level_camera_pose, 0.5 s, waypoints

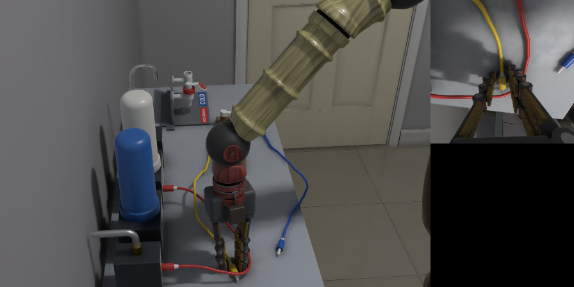R 27 845 811, 3 100 -10, 96 0 29, 25. Camera 1717, 0 56 83, 100 1 0
R507711453503600490596500529025

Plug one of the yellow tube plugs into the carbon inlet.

R507712453503599490596500528000
